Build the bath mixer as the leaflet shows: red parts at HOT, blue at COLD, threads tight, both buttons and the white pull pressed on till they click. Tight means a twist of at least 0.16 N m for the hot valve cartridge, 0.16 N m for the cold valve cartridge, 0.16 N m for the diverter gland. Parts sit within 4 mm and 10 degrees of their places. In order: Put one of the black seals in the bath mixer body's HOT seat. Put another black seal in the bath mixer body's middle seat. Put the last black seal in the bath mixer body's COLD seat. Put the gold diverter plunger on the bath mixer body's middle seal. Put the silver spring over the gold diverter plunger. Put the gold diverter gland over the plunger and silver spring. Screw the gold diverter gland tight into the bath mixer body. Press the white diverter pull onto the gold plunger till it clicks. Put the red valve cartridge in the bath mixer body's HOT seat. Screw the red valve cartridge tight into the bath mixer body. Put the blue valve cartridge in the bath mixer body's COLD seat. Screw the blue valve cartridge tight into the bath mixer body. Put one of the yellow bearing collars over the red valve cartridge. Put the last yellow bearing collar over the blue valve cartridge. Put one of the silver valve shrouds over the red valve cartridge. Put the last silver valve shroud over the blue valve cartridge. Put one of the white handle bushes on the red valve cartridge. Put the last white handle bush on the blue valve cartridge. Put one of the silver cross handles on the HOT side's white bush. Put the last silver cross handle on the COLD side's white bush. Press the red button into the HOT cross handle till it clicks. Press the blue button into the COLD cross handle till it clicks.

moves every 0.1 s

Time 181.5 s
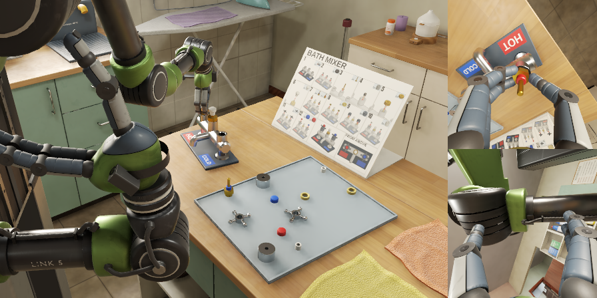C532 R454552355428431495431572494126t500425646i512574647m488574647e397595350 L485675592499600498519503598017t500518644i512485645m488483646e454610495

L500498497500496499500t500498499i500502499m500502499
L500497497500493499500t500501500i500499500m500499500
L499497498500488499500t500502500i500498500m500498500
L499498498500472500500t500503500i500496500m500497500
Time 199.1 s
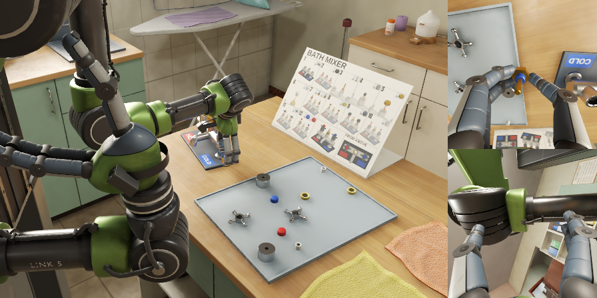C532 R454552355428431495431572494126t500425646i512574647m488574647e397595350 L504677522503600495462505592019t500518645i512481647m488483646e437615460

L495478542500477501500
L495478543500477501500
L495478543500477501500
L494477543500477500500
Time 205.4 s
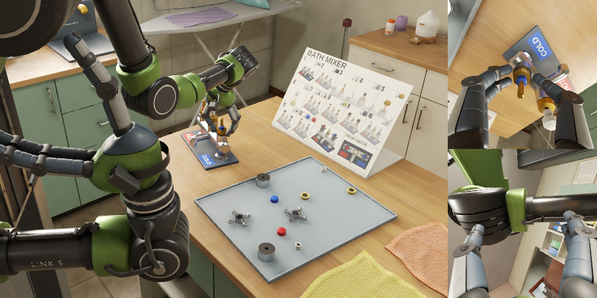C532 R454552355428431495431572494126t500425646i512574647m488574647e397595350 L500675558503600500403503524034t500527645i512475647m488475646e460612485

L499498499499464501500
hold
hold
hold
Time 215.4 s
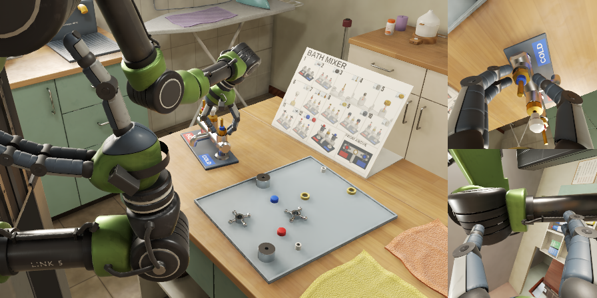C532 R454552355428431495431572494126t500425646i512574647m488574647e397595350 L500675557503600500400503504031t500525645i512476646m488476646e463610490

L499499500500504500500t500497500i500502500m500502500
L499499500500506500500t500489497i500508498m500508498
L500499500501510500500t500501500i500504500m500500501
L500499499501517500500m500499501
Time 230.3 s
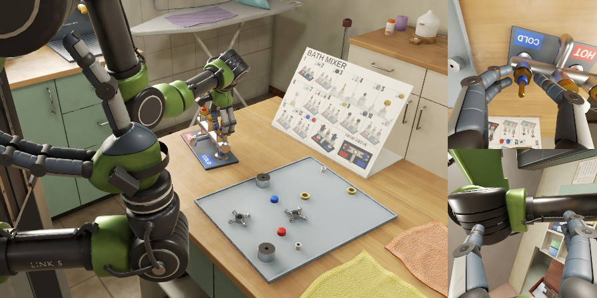C532 R454552355428431495431572494126t500425646i512574647m488574647e397595350 L500675557503600498440504580034t500527645i512475646m488476646e453614477

L500499500500425501500
L499499499499425501500
L499499499499438501500
L499498499499462501500
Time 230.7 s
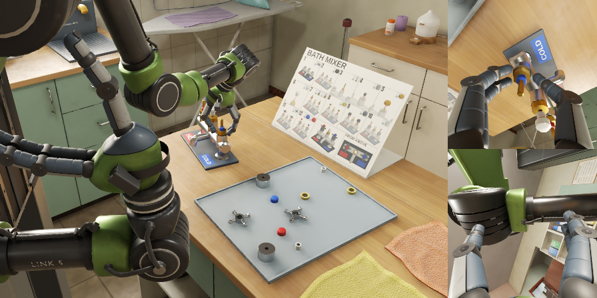C532 R454552355428431495431572494126t500425646i512574647m488574647e397595350 L500675558503600500401503511033t500526646i512475646m488476646e462611488

L499498499499483501500
hold
hold
hold
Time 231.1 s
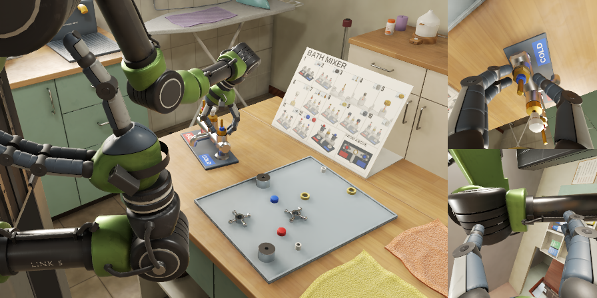C532 R454552355428431495431572494126t500425646i512574647m488574647e397595350 L500675558502600500400502503033t500526646i512475646m488476646e463610490

L500500499500502500500t500494499i500508500m500507500
L500500499500503500500i500510500m500510500
L500500499500504500500t500494500i500505500m500504501
L499499499500505500500t500496500i500501500m500499500
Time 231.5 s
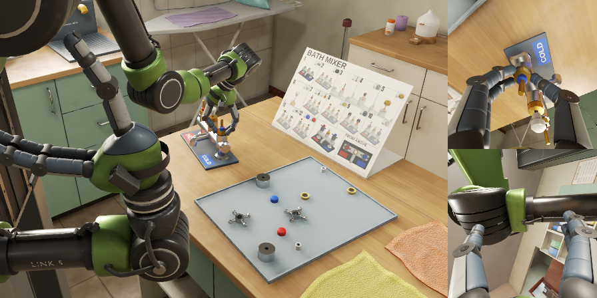C532 R455552355428431495431572494126t500425646i512574647m488574647e397595350 L501675558502600500400502506022t500521646i512481647m488481647e463610490

L498499499500510500500t500497499i500504499m500503499
L499499499500517500500t500488495i500512496m500512496
L500500499500536499500t500481491i500519493m500519493
L500499499500555499500
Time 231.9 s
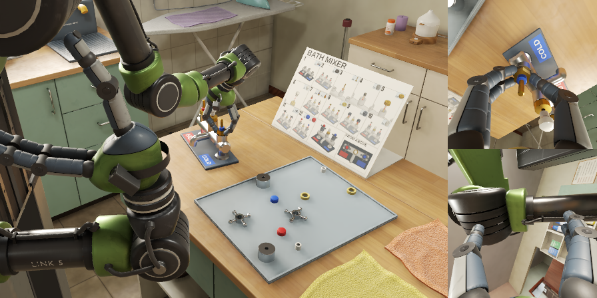C532 R455552355428431495431572494126t500425646i512574647m488574647e397595350 L500675558503600498405503532018t500518644i512483646m488483646e462611487

L499499499500569499500t500487495i500512496m500513496
L500499499501574500500t500485494i500512495m500513495
L500499499501575500500t500483493i500514494m500515494
L500499499501575499500t500481492i500515494m500517494
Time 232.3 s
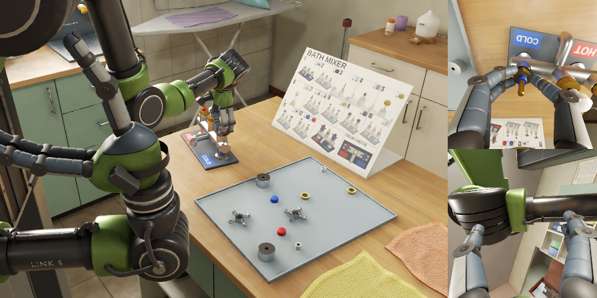C532 R454552355428431495431572494126t500425646i512574647m488574647e397595350 L500675558501600496463504593018t500519644i512484646m488483646e454614478

L500499498501572499500t500479491i500516494m500518493
L500498498501568499500
L500498499502551499500
L500498499501529499500
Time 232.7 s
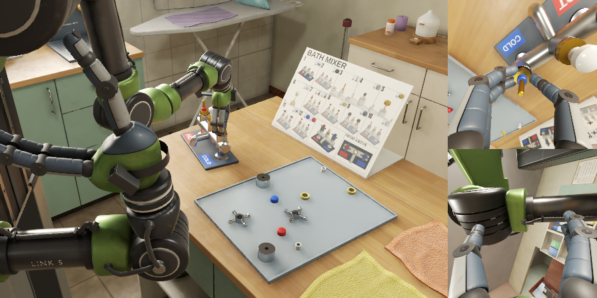C532 R454552355428431495431572494126t500425646i512574647m488574647e397595350 L501675558498600497534504594018t500519644i512485646m488483646e448615471

L500498499501511499500
Lt500481491i500514494m500516493
Lt500487495i500509497m500512496
L500498499500500499500t500488496i500508497m500510497
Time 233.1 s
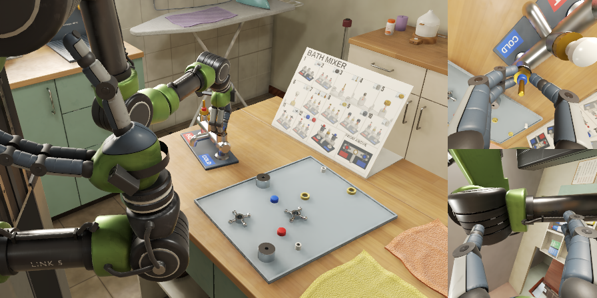C532 R454552355428431495431572494126t500425646i512574647m488574647e397595350 L501675558499600497539503592018t500519644i512484646m488483646e447615471

L500498499500499499500t500494499i500504499m500505499
L500499498500498500500t500500499i500501500m500500499
L500499499500492500500t500501500i500499500m500499500
L500499499500485500500t500502500i500497500m500498500
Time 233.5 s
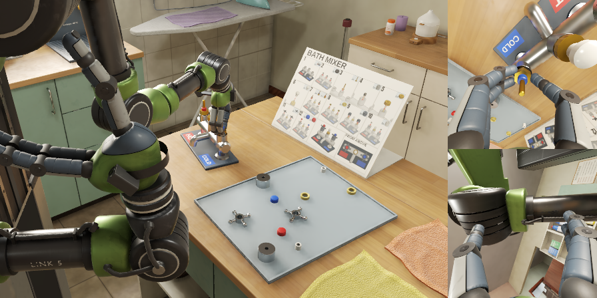C532 R454552355428431495431572494126t500425646i512574647m488574647e397595350 L500675558499600497534503594022t500521645i512483647m488481647e447615471

L500499499500469500500t500503500i500496500m500497500
L499500499500453500500t500505500i500493500m500494500
L499500499500439501500t500505500m500495500
L499499500500430501500
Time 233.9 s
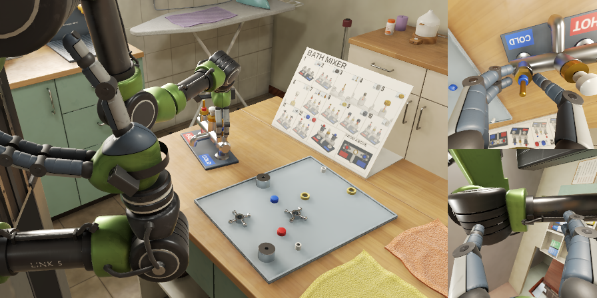C532 R454552355428431495431572494126t500425646i512574647m488574647e397595350 L500675557501600496480504598033t500527645i512476647m488476647e450615473

L500499500500426501500t500501501
L500499500501425501500t500499501
L499499500500425501500
L499499499500425501500t500499500
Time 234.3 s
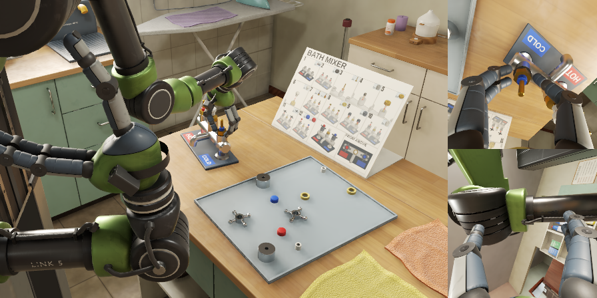C532 R454552355428431495431572494126t500425646i512574647m488574647e397595350 L500675557503600499412503547034t500526646i512475647m488475647e458613482

L499498499499438501500
L499498499499461501500
hold
hold
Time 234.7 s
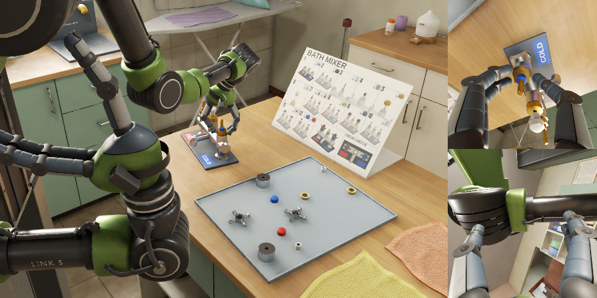C532 R454552355428431495431572494126t500425646i512574647m488574647e397595350 L500675558503600500400503503034t500526646i512475647m488475647e463610489

hold
hold
L499500499500501500500t500495500i500505500m500508500
L500500499500502500500m500510500
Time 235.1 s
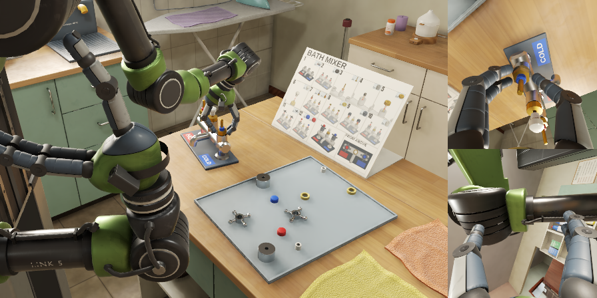C532 R454552355428431495431572494126t500425646i512574647m488574647e397595350 L500675558503600500400503504028t500524646i512477647m488479647e463610490

L500500499500504500500t500495500i500505500m500505500
L500499499500506500500t500495500i500505500m500501500
L499499499500510500500t500494500i500505500
L499499499500517500500t500496499i500503499m500505499
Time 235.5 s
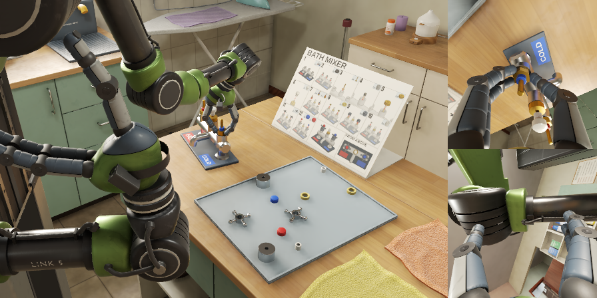C532 R454552355428431495431572494126t500425646i512574647m488574647e397595350 L500675557502600499401502512020t500519646i512482647m488481647e463610489

L500499499500536499500t500488495i500508497m500512496
L500500500500555499500t500481491i500513494m500518493
L500499499500568499500t500483492i500511496m500515494
L500499499501574500500t500484493i500509497m500514495
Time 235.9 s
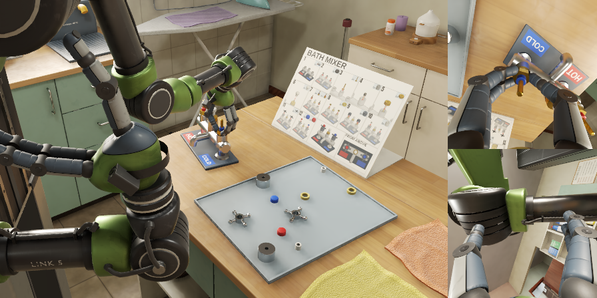C532 R454552355428431495431572494126t500425646i512574647m488574647e397595350 L500675558502600497426504568017t500518645i512485645m488483646e458613482

L501498499501575500500
L501498498501575499500m500515495
L501498498501572499500t500483493
L500498498501568498500
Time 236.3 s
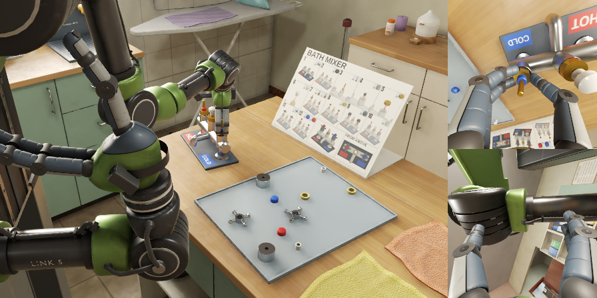C532 R454552355428431495431572494126t500425646i512574647m488574647e397595350 L500675558499600496504504600017t500519645i512486645m488483647e450615474

L500498498502551498500
L500498498502529499500
L500498498501512499500
hold
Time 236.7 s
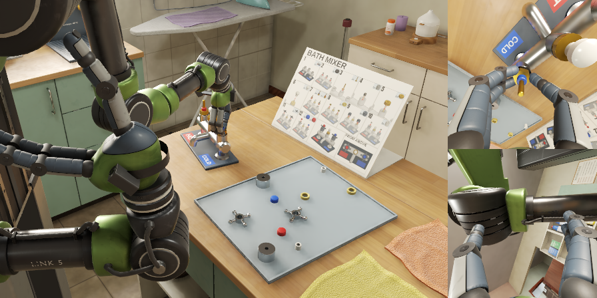C532 R454552355428431495431572494126t500425646i512574647m488574647e397595350 L500675558498600498539503592017t500519645i512486645m488483647e447615471

hold
hold
L500498497500498500500t500485494i500506498m500512495
L500498497500495500500t500493498i500503499m500506498
L500498498500489500500t500501500i500499500m500499500
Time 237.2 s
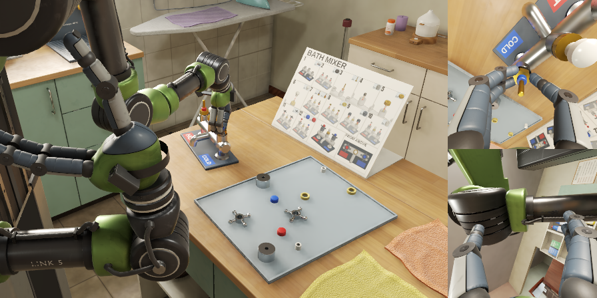C532 R454552355428431495431572494126t500425646i512574647m488574647e397595350 L500675558499600498538503593018t500519645i512486646m488483647e447615471

L500498498500481499500t500502500i500498500m500498500
L500499498499464500500t500502500i500497500m500497500
L500500498499448500500t500503500i500496500m500496500
L500500499500435500500t500505500i500493501m500494500
